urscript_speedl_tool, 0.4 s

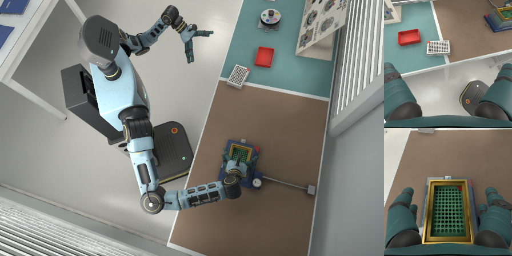R 81 1121 281, 21 68 70, 96 0 -29, 112, tips 19 -70 129, 19 74 127, -19 71 129, -19 -71 128. L -72 1017 818, 62 68 -39, -52 -1 -85, 112, tips 19 95 113, 19 -95 113, -19 -92 115, -19 93 114. Base. Camera 1218, -11 93 36, 99 12 0

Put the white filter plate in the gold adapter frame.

speedl(in_tool([0.099, -0.022, 0.048, -0.03, 0.02, 0.04]), a=5) # right
rq_move(0) # right
set_thumb([0.000, 0.007, 0.002]) # right
set_index([0.000, -0.013, 0.009]) # right
set_middle([0.000, -0.008, 0.003]) # right
set_ring([0.000, 0.005, 0.002]) # right
speedl(in_tool([0.000, 0.000, 0.000, 0.00, 0.00, 0.00]), a=5) # left
rq_move(0) # left
set_thumb([0.000, 0.000, 0.000]) # left
set_index([0.000, 0.000, 0.000]) # left
set_middle([0.000, 0.000, 0.000]) # left
set_ring([0.000, 0.000, 0.000]) # left
set_base([0.000, 0.000, 0.000])
